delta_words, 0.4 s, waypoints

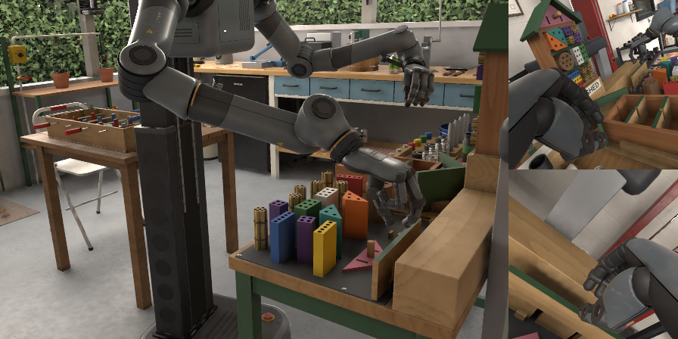R 239 331 767, 20 97 -14, 78 -24 -58, 17, tips 17 30 124, 25 64 125, 6 64 124, -13 40 66. L 439 230 1365, -27 85 -46, -19 42 89, 10, tips 17 -34 123, 25 -60 124, 6 -60 125, -14 -60 121. Base. Camera 441, -1 29 96, 100 3 0

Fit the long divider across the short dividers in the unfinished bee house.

R right 2 down 40 away 2 tipaway 0 close 1t500500500i500500500m500500500r500500500 L away 1 close 1t500500500i500500501m500499500r500500500 B500500500
